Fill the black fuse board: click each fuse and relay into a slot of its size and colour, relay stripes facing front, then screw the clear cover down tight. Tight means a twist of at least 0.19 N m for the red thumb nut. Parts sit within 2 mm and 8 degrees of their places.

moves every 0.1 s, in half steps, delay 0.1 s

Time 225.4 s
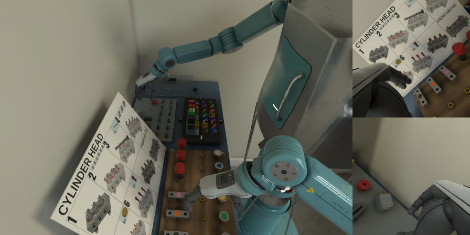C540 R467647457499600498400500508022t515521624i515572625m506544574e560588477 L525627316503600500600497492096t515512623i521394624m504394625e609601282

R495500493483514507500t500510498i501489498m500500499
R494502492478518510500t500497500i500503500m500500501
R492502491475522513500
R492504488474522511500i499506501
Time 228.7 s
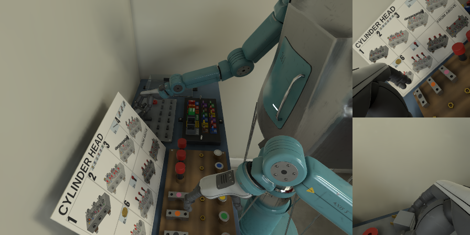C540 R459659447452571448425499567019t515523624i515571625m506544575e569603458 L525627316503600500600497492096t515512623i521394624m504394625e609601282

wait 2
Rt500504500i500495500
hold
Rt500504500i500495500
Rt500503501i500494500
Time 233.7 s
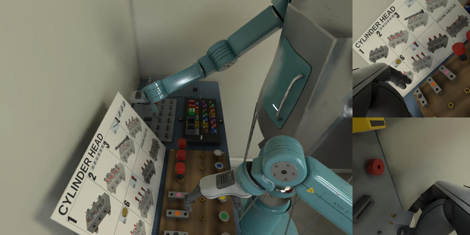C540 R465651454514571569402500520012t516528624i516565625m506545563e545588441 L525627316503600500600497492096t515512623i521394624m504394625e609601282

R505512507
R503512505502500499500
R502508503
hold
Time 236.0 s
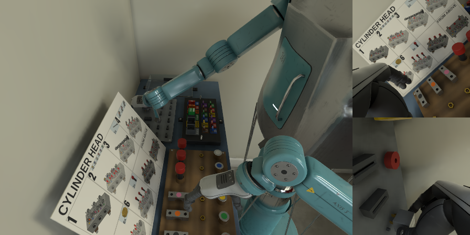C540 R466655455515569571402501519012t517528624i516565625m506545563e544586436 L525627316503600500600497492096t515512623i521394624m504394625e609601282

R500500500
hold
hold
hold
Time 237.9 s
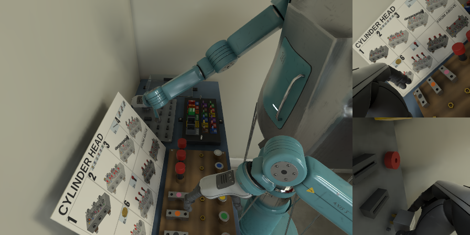C540 R465655455515569571402501519020t516522624i516571626m506543570e544587437 L525627316503600500600497492096t515512623i521394624m504394625e609601282

R500470500m500500502
R500452500m500500502
R501452502
R501464502
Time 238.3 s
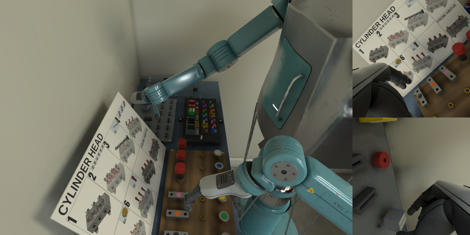C540 R465648455514569571402501519020t515522624i515572626m506543573e546589444 L525627316503600500600497492096t515512623i521394624m504394625e609601282

R500482500
R500494500
hold
hold
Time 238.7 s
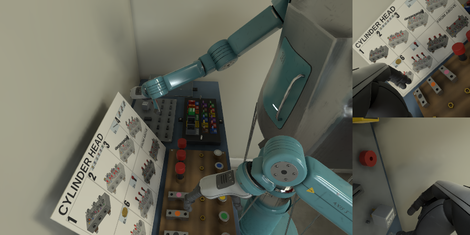C540 R466644455515569571402501519021t515522624i515572626m506543574e546589445 L525627316503600500600497492096t515512623i521394624m504394625e609601282

R500500500497500502500t500499500i500502500
R500500500491500504500
R501500502483500504500
R501500504476500504500
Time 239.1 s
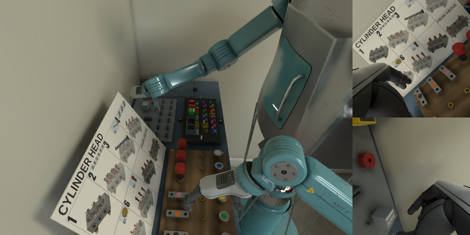C540 R466644455513573567402500519022t515521624i515573626m506543574e548590448 L525627316503600500600497492096t515512623i521394624m504394625e609601282

R501502504470502506500
R500502507466502507500
R502500506464502508500
R502500506462502509500
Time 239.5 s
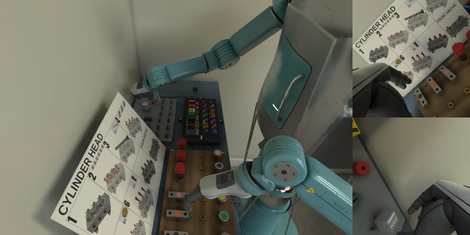C540 R466645455510586550402500520022t515521624i515574626m506543574e551592453 L525627316503600500600497492096t515512623i521394624m504394625e609601282

R502502506462500509500
R500502507464500508500
R500504507464502508500
R502504506464502508500
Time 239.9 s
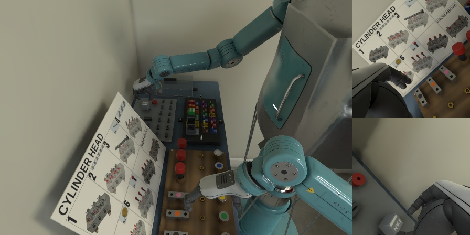C540 R465646456505597525402500521022t515521624i515574626m506543574e556594460 L525627316503600500600497492096t515512623i521394624m504394625e609601282

R502504506468502507500
R501502504475500505500
R499502503483500504500
R501502502489500502500
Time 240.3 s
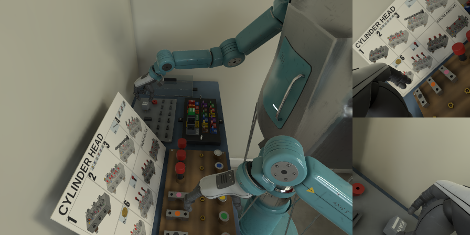C540 R466647456500600502402500522022t515521624i515574626m506543574e561596465 L525627316503600500600497492096t515512623i521394624m504394625e609601282

hold
hold
hold
R500506500
R500514500
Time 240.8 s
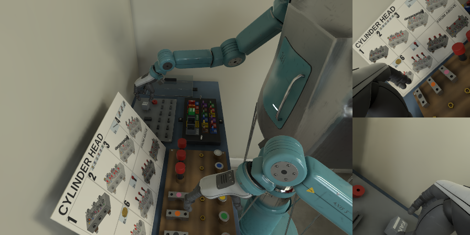C540 R466647456500600500402500522022t515521624i515574626m506543574e561596465 L525627316503600500600497492096t515512623i521394624m504394625e609601282

R500524500
R500530500
R502526499
R502516499
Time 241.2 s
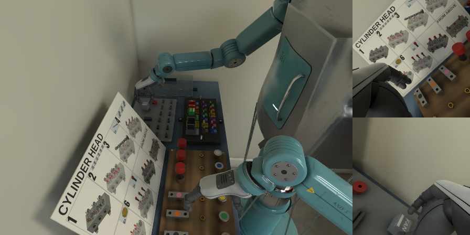C540 R466652456500600500402500522022t515521624i515574626m506543574e561596464 L525627316503600500600497492096t515512623i521394624m504394625e609601282

hold
R500502500
hold
hold
Rt500502501i500497500
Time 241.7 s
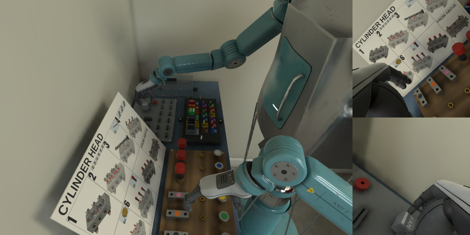C540 R466654456500600500402500522022t515521624i515574626m506543574e561597464 L525627316503600500600497492096t515512623i521394624m504394625e609601282

Rt500504501i500495500
Rt500505500i500495500
Rt500506500i500495500
Rt500506500i500495500
Ri500494500
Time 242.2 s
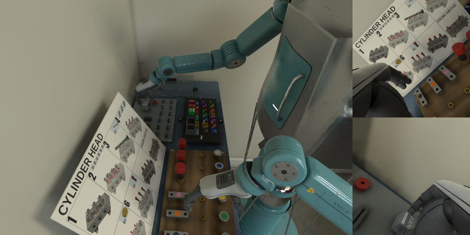C540 R466654456500600500402500522014t515526625i516568626m506543574e561597464 L525627316503600500600497492096t515512623i521394624m504394625e609601282

Rt500502499i500497499
Rt501508497i501491497m500500498
Rt501514495i502486495m500500497
Rt501516495i502485495m500500497
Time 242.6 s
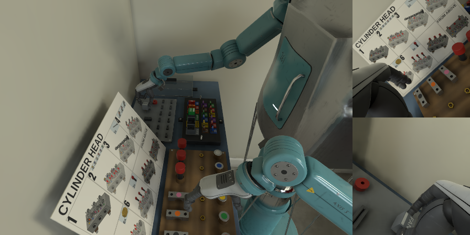C540 R466654456500600500402500522013t515527624i516566625m506543574e561597464 L525627316503600500600497492096t515512623i521394624m504394625e609601282

R500498500i502486496m500500497
R500486500t501515496m500500497
R500470500m500500497e500494514
R503450498m500500497e502492521
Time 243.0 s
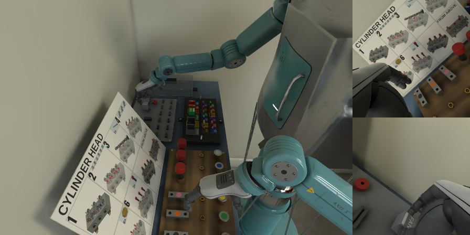C540 R466652456500600500402500522011t515528624i516566625m506543569e561596465 L525627316503600500600497492096t515512623i521394624m504394625e609601282

R509436492498496501500
R529448478499476498500m500500497
R547472463499452498500
R564490451500434500500m500500497
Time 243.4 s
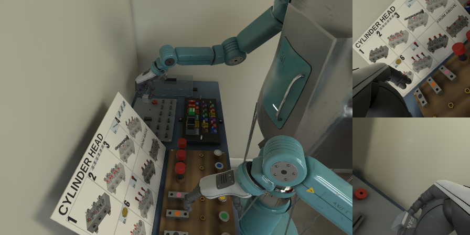C540 R470641453500600500400500510011t515528624i516566625m507544566e565596472 L525627316503600500600497492096t515512623i521394624m504394625e609601282

R575498444500428500500
R579500438499426498500
R579500438499424498500m500501499
R577502440499424498500
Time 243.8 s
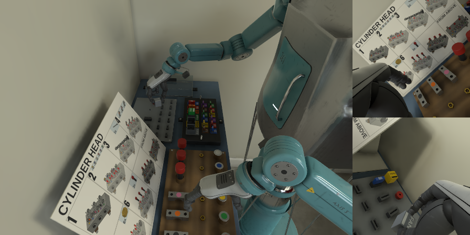C540 R486640441500600501409500459011t515528624i516566625m507544564e574594481 L525627316503600500600497492096t515512623i521394624m504394625e609601282

R577502440497424499500
R577500440497424499500
R577500440499426498500
R576502441500426500500
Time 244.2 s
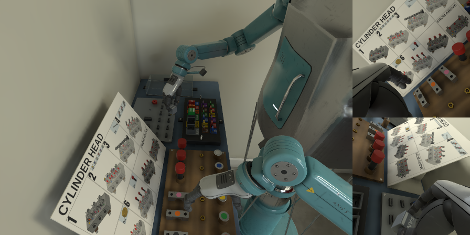C540 R502640428500600500444500417012t515528624i516566625m507544563e575591485 L525627316503600500600497492096t515512623i521394624m504394625e609601282

R572502443500428500500
R557504456499442498500
R537508470499462498500
R520516484499482498500
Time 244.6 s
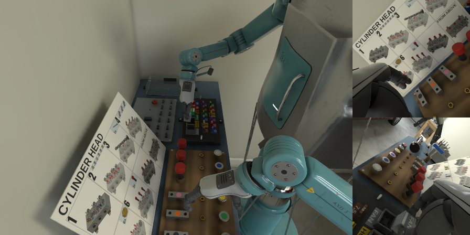C540 R516640417500600500487500401012t515528624i516566625m507544563e573591484 L525627316503600500600497492096t515512623i521394624m504394625e609601282

R509518492
R503514498
R500506500500500500500
R500500500
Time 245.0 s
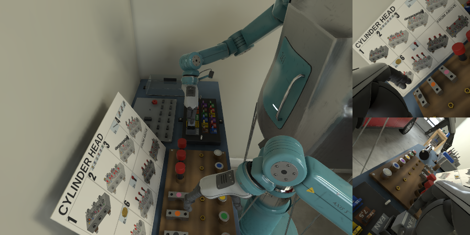C540 R518643416500600500492500400012t515528624i516566625m507544563e573592483 L525627316503600500600497492096t515512623i521394624m504394625e609601282

hold
R500500500
R500506500499502503500
R502512499498502504500
R502516499
